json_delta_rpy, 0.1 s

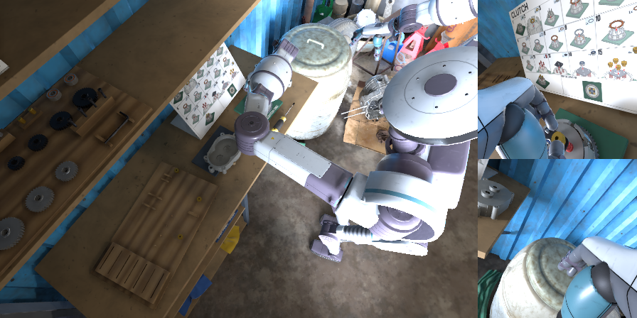R 299 -654 151, -1 0 -100, 94 -35 0, 119, tips 21 -14 152, 30 130 154, 6 130 155. L 688 -252 100, 0 -1 -100, -69 -73 1, 8, tips 24 -38 133, 26 -78 135, 9 -54 93. Base. Camera 324 556 1185, 23 -37 -90, -89 -44 -5

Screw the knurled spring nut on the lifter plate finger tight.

{"left": {"position": {"x": -0.4, "y": -0.1, "z": -0.1}, "rotation": {"roll": 0.1, "pitch": 0.1, "yaw": 0.2}}}
